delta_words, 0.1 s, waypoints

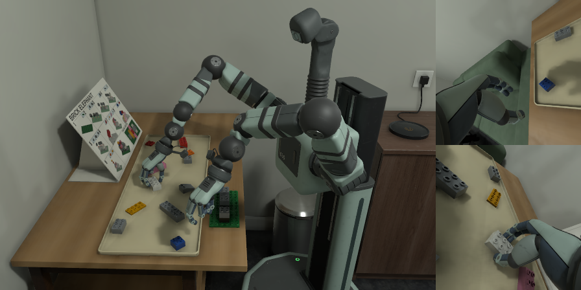R -231 780 1163, 1 100 0, -87 1 -49, 34, tips 12 16 105, 20 62 105, 5 62 105, -8 34 55. L -45 667 829, 0 100 0, 75 0 67, 42, tips 13 -12 104, 20 -66 105, 6 -67 105, -8 -34 55. Base. Camera 1586, 0 48 88, 100 0 0

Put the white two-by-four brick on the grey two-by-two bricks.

R down 1 away 1 close 9t500504500i500494500m500495500r500500499 L right 0 tipaway 0 open 1t500500500i501499500m500500500r500500500 B500500500
